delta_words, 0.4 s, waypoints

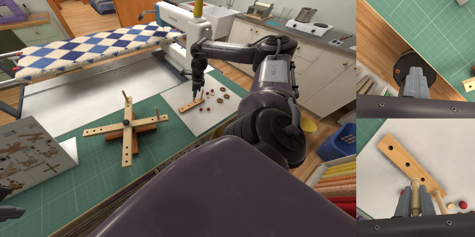R 108 534 579, 0 100 1, 9 0 100, 13. L -419 393 -19, 0 100 0, 27 0 96, 0. Base. Head -44 54. Camera 657, 0 81 58, 100 0 0

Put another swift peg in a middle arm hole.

R left 100 up 44 near 105 tipaway 0 close 13 L left 1
